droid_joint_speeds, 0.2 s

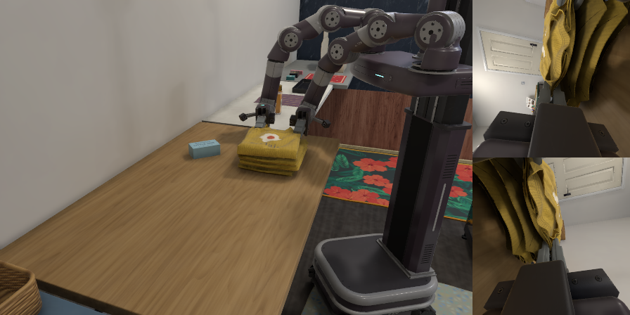R joints 11 83 21 67 -80 -81 -80, 520 -57 75, 38 92 -13, 7 12 99, 8. L joints -59 90 17 50 121 -93 -109, 394 5 73, 49 86 -14, -6 -13 -99, 8. Torso joints 799. Base. Camera 821 1146 504, -16 -90 -40, -98 18 0

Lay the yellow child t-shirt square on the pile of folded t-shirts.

[0.00, -0.06, 0.01, 0.05, 0.00, 0.00, 0.01, 0.76, 0.01, -0.09, 0.03, 0.07, -0.01, 0.02, 0.00, 0.75, 0.000, 0.000, 0.000, 0.00]
